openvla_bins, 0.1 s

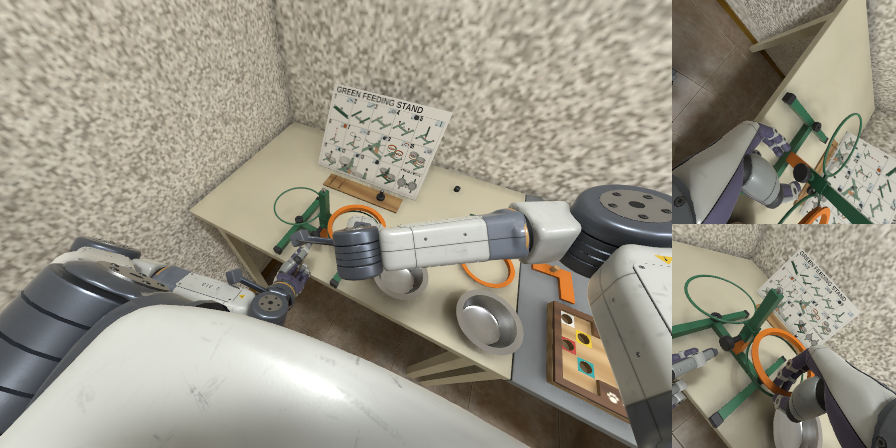R 46 57 568, 3 54 84, 20 -83 52, 7, tips 15 34 124, 24 55 126, 7 57 126, -10 43 55, -22 42 50. L -85 70 630, 49 -70 52, 37 -37 -85, 46, tips 15 -17 125, 24 -77 126, 7 -77 125, -9 -40 66, -22 -39 60. Base. Head 24 54. Camera 1494, 0 -59 -81

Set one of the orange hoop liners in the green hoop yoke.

128 128 129 128 128 128 0 128 128 128 128 128 128 128 128 128 128 128 128 128 128 128 128 128 128 128 128 128 121 128 128 128 128 128 128 128 128 128 128 128 128 128 128 128 128 128 128 128 128
